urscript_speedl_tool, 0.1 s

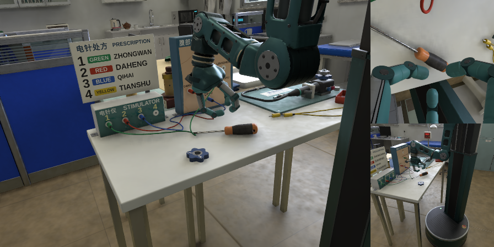R 103 273 719, 47 88 4, 88 -47 7, 34, tips 0 -15 141, 26 15 136, -27 15 137. Base. Camera 348, -3 39 92, 100 7 0

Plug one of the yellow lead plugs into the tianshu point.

speedl(in_tool([0.000, 0.000, 0.000, 0.00, 0.00, 0.00]), a=5)
rq_move(209)
set_thumb([0.000, 0.047, -0.034])
set_index([0.000, 0.000, 0.000])
set_middle([0.000, 0.000, 0.000])
set_base([0.000, 0.000, 0.00])
